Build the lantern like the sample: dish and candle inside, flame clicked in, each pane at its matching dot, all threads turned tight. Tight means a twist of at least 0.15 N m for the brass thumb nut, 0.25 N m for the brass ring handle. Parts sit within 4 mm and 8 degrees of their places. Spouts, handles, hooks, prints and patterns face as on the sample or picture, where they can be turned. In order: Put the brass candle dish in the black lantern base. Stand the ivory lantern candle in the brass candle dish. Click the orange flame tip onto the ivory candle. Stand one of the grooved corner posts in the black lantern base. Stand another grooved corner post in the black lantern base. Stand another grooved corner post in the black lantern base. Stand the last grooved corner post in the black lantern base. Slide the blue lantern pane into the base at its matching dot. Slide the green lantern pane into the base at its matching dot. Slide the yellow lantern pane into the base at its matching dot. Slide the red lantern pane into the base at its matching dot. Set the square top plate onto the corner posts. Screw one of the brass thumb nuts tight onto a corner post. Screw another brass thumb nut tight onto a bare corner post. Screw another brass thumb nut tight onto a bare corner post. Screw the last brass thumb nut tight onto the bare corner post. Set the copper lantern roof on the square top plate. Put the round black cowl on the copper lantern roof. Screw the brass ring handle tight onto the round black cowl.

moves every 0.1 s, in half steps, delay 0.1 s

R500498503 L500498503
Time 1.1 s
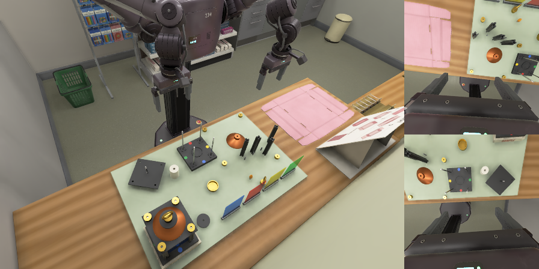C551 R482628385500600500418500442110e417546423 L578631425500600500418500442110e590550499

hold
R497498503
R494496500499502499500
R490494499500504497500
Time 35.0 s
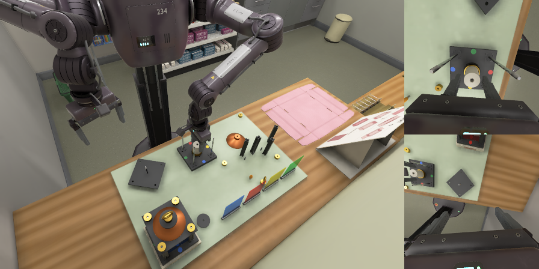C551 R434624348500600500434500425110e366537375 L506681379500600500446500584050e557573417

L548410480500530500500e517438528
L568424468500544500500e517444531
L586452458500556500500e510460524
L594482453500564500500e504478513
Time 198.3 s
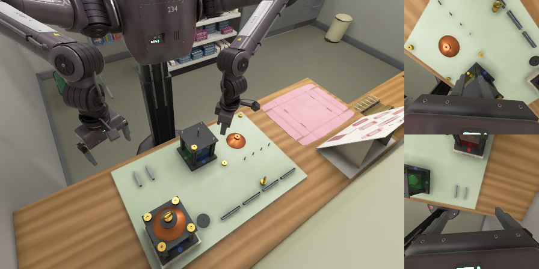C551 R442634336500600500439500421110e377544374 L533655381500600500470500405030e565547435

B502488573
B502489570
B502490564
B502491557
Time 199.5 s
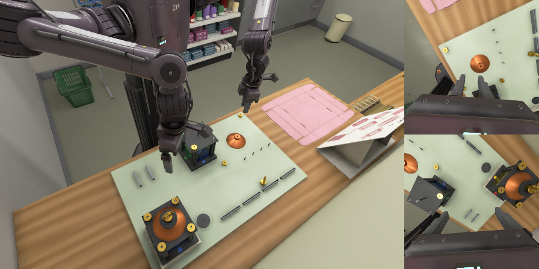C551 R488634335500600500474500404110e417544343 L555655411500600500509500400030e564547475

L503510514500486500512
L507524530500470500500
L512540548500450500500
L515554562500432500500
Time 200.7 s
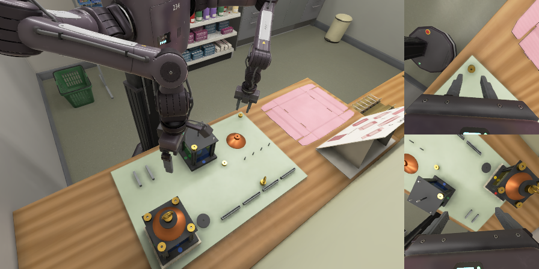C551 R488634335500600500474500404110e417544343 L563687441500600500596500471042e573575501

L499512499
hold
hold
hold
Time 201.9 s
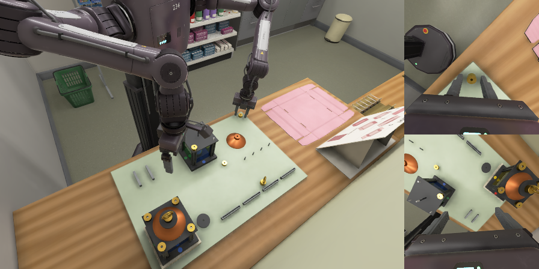C551 R488634335500600500474500404110e417544343 L563698442499600500596501472042e573582500

hold
L499498501500500500475
hold
hold
hold
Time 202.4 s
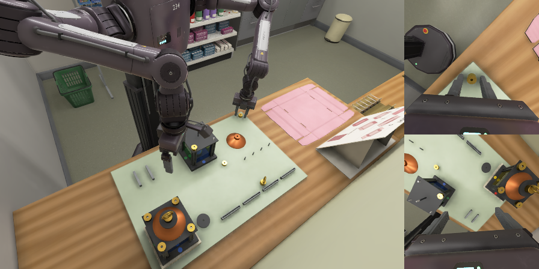C551 R488634335500600500474500404110e417544343 L563698442499600500596501472032e573583500

hold
hold
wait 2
L496478499500496500500
L489456494500488500500
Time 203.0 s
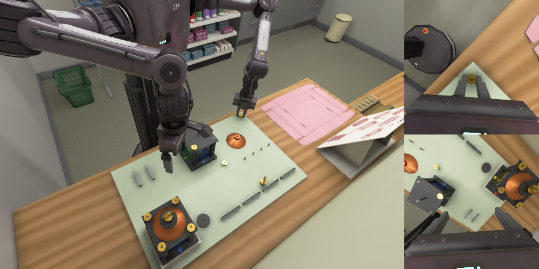C551 R488634335500600500474500404110e417544343 L563697442499600501596501472022e573582500

L470440476500466500500
L449430458500442500500
L432434444500424500500e501490450
L426444438500414500500e497494429
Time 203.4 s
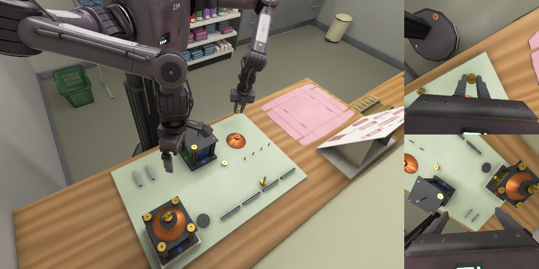C551 R488634335500600500474500404110e417544343 L555684435500600500600500505022e573579499

L423446435500410500500
L423448435501408501500
Re507500499 L422448437501408501500e481468408
L423446438500408500500e471436401
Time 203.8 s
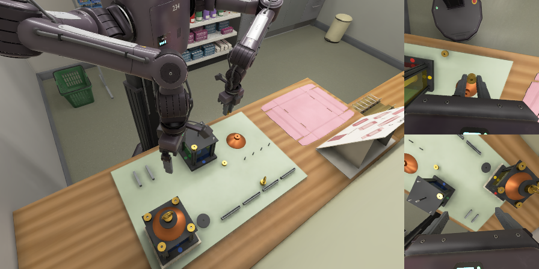C551 R488634335500600500473500404110e417544343 L538672420499600500574501568022e572579483

L425446437500408500500e460428404
L425448437500408500500e453442411
L423448438500408500500e447446420
L426452441499412501500e446460430
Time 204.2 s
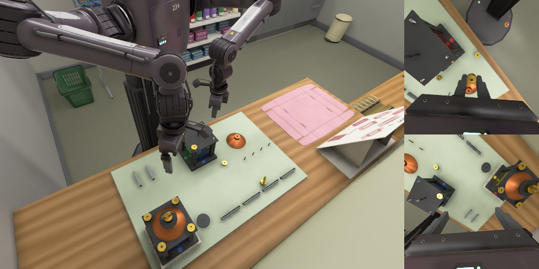C551 R488634335500600500473500404110e417544343 L521660405500600500512500599022e564564462

L439474451499426501500e453484442
L455500464500444500500e462494454
L477514480499468501500e474498472
L494518497e491508489
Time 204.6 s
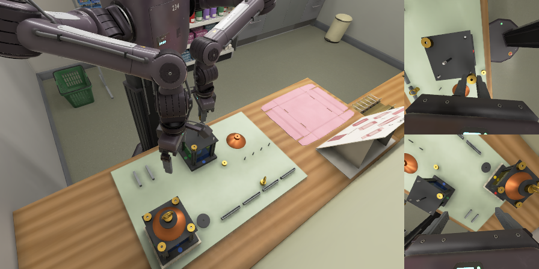C551 R488634335500600500474500404110e417544343 L508657395500600500463500593022e553559449

L500516503
L501512504500500500500
hold
hold
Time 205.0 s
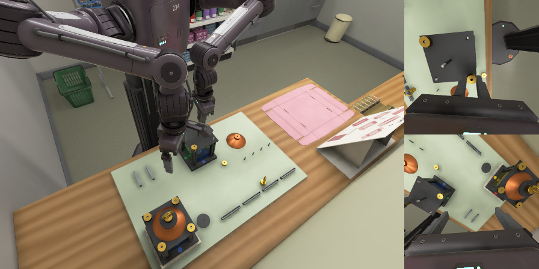C551 R488634335500600500474500404110e417544343 L509660395499600500461500592022e552560447

hold
L500500503
hold
hold
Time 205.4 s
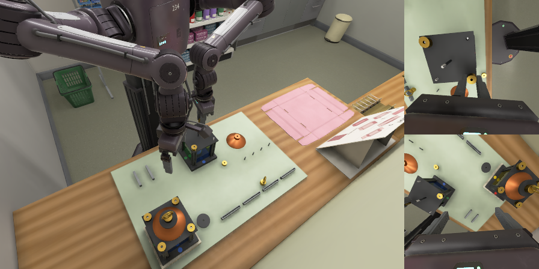C551 R488634335500600500473500404110e417544343 L508660395500600500461500592022e552560447

hold
L501498504
hold
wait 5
L500502503
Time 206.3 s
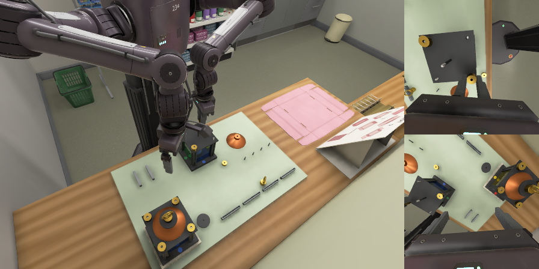C551 R488634335500600500474500404110e417544343 L509660395500600500461500592022e552560447

L501506504
L501508504
L501508504
L500510503
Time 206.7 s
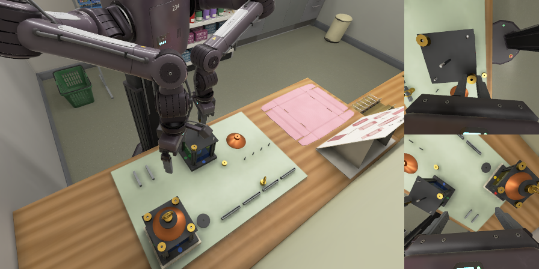C551 R488634335500600500474500404110e417544343 L509662395500600500461500592022e552561447

L500510503
L500506503
hold
hold
L500502503500546500500
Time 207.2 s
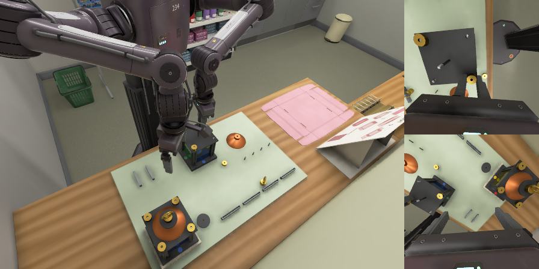C551 R488634335500600500474500404110e417544343 L509664395500600499461500592022e552562447

L500502503500592500500
L500502503500608500500e479464490
L500502503500608500500
L500502503500608500500
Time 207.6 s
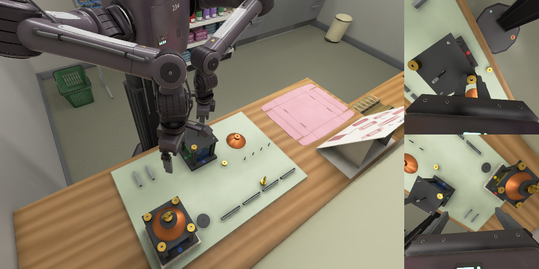C551 R488634335500600500474500404110e417544343 L509664395499600500515500599022e550557446

L500502503500610500500
L500502503500610500500
L500502503500608500500e470468490
L500502503500608500500
